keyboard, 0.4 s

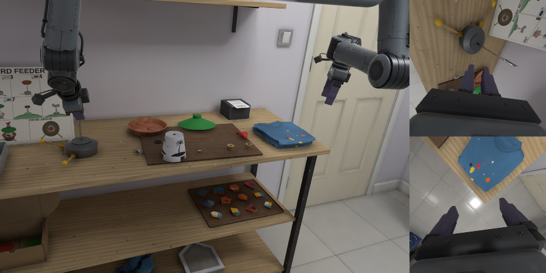R 513 344 1239, -15 99 5, 20 -2 98, 94. L -382 380 988, -8 75 65, -28 -65 71, 20. Base. Camera 576, 3 40 91, 100 -7 0

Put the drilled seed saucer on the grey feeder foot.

L> d53 f27 w83 k1 e11 j14
